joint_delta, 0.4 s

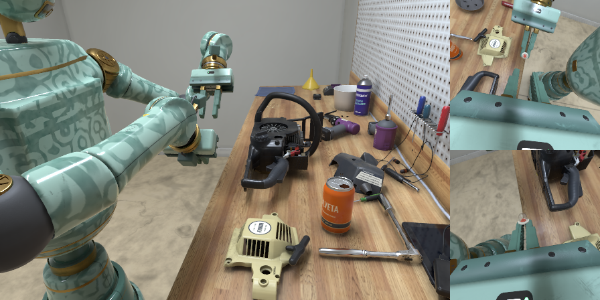R joints 85 29 -85 112 -107 57 -25, 404 59 169, 1 70 -71, 100 -1 1, 7. L joints 47 38 -14 119 143 -126 17, 401 161 251, 1 -71 -70, -100 -2 1, 24. Torso joints 383. Camera 606 -553 475, -21 89 -41, 98 20 -6

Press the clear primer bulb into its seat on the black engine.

R512470505486495506514498 L469436482515426503508500
